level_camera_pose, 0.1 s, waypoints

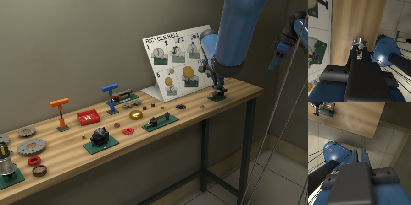R 505 470 1306, -30 94 16, 45 0 89, 14. L 268 526 1291, 26 94 20, 60 0 -80, 19. Base. Camera 603, -2 43 90, 100 4 0
R626617576470594516545500589014 L567631573526594520560500420019 B500500500

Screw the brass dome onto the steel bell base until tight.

R626617576469594516545500589014 L567625573526594520560500420019
